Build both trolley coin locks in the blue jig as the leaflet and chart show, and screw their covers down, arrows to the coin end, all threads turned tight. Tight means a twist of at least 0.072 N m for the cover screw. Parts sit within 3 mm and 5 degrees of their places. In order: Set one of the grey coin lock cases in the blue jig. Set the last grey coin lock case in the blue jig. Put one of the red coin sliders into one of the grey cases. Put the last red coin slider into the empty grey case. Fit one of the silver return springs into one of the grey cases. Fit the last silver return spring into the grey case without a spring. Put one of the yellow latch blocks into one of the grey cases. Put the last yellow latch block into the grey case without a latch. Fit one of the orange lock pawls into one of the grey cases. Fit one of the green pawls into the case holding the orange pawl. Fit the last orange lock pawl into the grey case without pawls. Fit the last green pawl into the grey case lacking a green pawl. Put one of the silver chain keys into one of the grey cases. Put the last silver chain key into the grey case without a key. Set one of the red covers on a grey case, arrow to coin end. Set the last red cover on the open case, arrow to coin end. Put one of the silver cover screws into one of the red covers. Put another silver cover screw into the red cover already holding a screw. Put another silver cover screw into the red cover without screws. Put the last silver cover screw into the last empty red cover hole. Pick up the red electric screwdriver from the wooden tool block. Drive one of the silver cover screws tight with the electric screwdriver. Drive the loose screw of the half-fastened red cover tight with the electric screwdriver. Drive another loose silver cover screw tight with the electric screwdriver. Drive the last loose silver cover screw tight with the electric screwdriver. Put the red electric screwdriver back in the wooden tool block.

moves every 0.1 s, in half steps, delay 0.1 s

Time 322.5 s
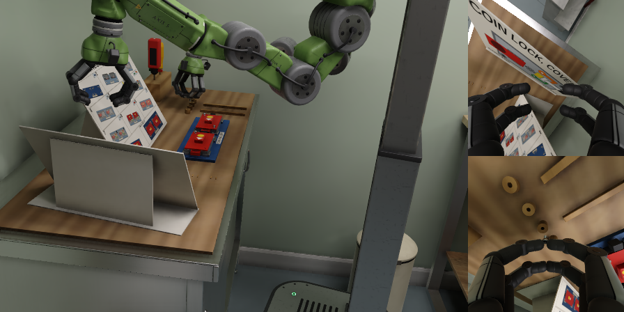C524 R466631681487598484579501439003t518490631i518509631m482506629r482494629e548584666 L432583507487599495408486463045t518531631i518470631m482470631r482529630e507552534

R527482378501476497500
R526492370501472497500
R528500367499470498500
R528500367499470498500
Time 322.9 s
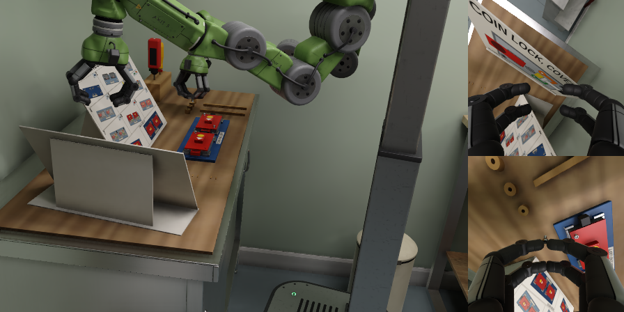C524 R470628659490598484587501451003t518490631i518509631m482506629r482494629e551585657 L433583507487599495408486463045t518531631i518470631m482470631r482529630e507552534

R530500367500468500500
R530500369498468501500
R530500369497468499500
R530498367497468499500
